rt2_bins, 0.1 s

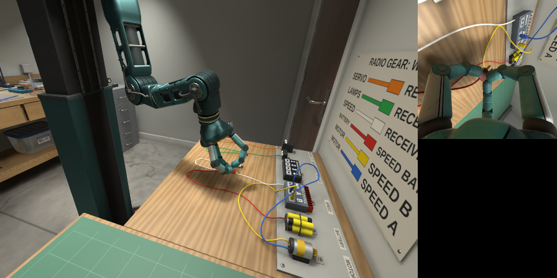R 476 -194 58, 55 -34 -76, 39 -69 60, 13, tips 0 -19 137, 6 4 130, -16 9 136. Base. Camera 457 -636 353, -12 90 -42, 99 15 5

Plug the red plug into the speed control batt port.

0 133 129 132 97 136 146 255 128 129 128 128 128 128 129 128 128 128 128 128
